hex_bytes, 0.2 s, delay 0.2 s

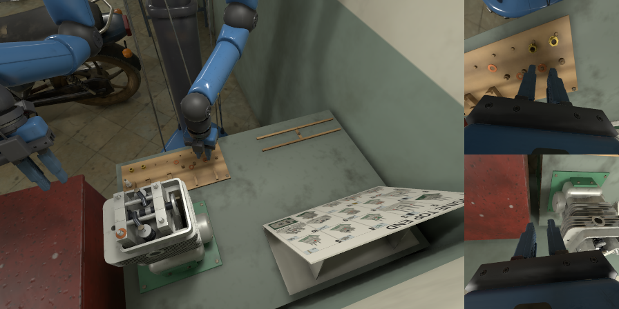R -367 439 222, 22 91 -36, 85 0 52, 23. L -91 671 436, 0 100 0, 98 0 -17, 23. Base. Camera 714, 0 84 54, 100 -1 0

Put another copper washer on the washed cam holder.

800800800800800800C0E7F8801876800800800C15800800800
